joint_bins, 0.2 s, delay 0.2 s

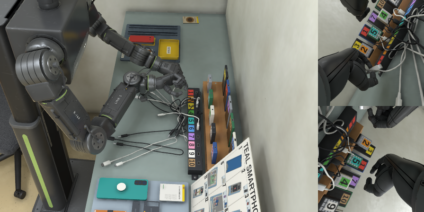R joints 18 5 -69 98 -67 -66 3, 483 55 140, 85 -51 -13, 53 83 17, 5, tips 15 27 91, 15 52 92, 5 36 62, -9 34 55, -18 33 50. L joints -10 40 -28 121 -22 -40 41, 457 203 52, 52 12 -85, -83 33 -46, 5, tips 14 -26 90, 15 -49 92, 5 -38 54, -9 -35 49, -18 -35 44. Torso joints 791. Base. Camera 492 -991 1109, -7 70 -71, 99 11 0

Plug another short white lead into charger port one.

128 128 128 128 128 128 128 15 128 128 128 128 128 128 128 128 128 128 128 128 128 128 128 131 133 123 125 117 141 117 0 128 128 128 128 128 128 128 128 128 128 128 128 128 128 128 128 128 128 128
